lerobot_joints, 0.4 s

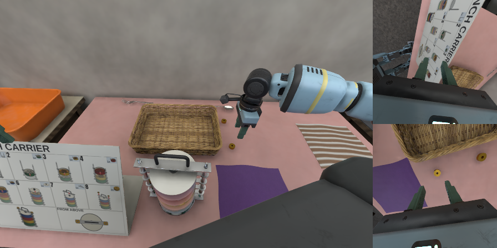R joints 106 63 -92 106 86 -84 -24, 467 -347 932, 0 1 -100, 92 -38 -1, 50. L joints 148 54 -111 109 -67 93 -52, 439 279 1132, 0 0 -100, 97 -24 0, 32. Torso joints 453. Base. Head -18 46. Camera 162 -25 1369, 66 -22 -72, -31 -95 0
{"right_j1.pos": 105.6, "right_j2.pos": 63.1, "right_j3.pos": -91.8, "right_j4.pos": 106.0, "right_j5.pos": 86.3, "right_j6.pos": -84.3, "right_j7.pos": -24.5, "right_grip.pos": 45, "left_j1.pos": 148.1, "left_j2.pos": 53.7, "left_j3.pos": -110.9, "left_j4.pos": 109.1, "left_j5.pos": -66.6, "left_j6.pos": 92.5, "left_j7.pos": -52.3, "left_grip.pos": 29, "t1.pos": 452.9, "forward.pos": 0.0, "left.pos": 0.0, "turn_left.pos": 0.0, "pan.pos": -18.1, "tilt.pos": 45.9}

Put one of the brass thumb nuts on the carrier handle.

{"right_j1.pos": 101.3, "right_j2.pos": 61.3, "right_j3.pos": -94.7, "right_j4.pos": 102.5, "right_j5.pos": 82.8, "right_j6.pos": -78.1, "right_j7.pos": -25.5, "right_grip.pos": 45, "left_j1.pos": 148.0, "left_j2.pos": 53.7, "left_j3.pos": -111.0, "left_j4.pos": 109.2, "left_j5.pos": -66.6, "left_j6.pos": 92.5, "left_j7.pos": -52.3, "left_grip.pos": 29, "t1.pos": 453.5, "forward.pos": 0.1, "left.pos": -0.1, "turn_left.pos": 0.0, "pan.pos": -18.1, "tilt.pos": 45.8}
